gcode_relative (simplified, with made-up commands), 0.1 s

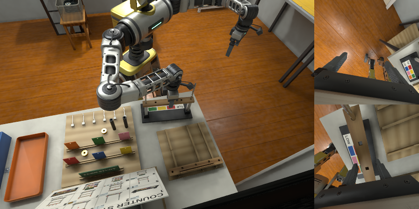R 344 -169 140, 0 1 -100, 71 -70 0, 51. L 444 278 253, 0 0 -100, 0 -100 0, 110. Base. Camera 608 -648 898, -33 46 -83, 79 62 3

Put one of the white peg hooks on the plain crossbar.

T1 G91 G1 X0.0 Y0.0 Z3.0
